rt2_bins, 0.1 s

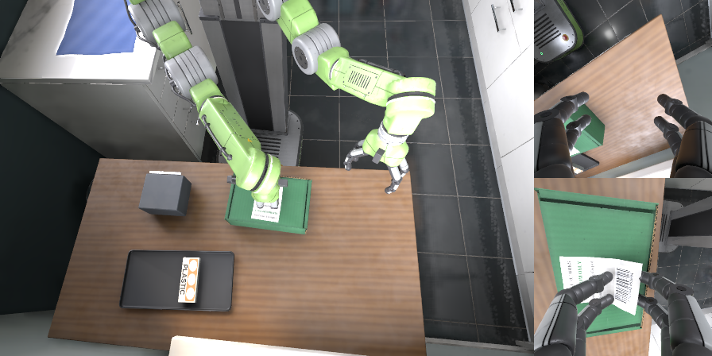R 482 181 941, -18 -1 -98, -98 -7 18, 30, tips 18 -21 147, 18 25 146, -18 21 146, -18 -22 146. L 422 440 990, 20 -3 -98, 47 88 7, 96, tips 18 56 147, 18 -56 147, -18 -56 147, -18 56 147. Base. Camera 725 275 1717, -33 -13 -94, -15 98 -8

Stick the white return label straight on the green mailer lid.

0 127 128 125 130 131 128 109 128 123 128 128 135 127 128 133 128 128 123 128 128 128 128 128 128 128 62 128 128 128 128 128 128 128 128 128 128 128 128 128 128 128
